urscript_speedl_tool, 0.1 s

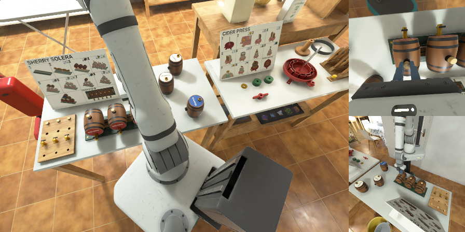R -197 679 452, -2 100 0, -96 -2 -27, 16. Base. Head -55 61. Camera 833, 0 87 49, 100 0 0

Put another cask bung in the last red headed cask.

speedl(in_tool([0.001, -0.001, 0.020, 0.00, 0.00, 0.00]), a=5)
rq_move(254)
set_base([0.000, 0.000, 0.00])
set_head([0.00, 0.00])
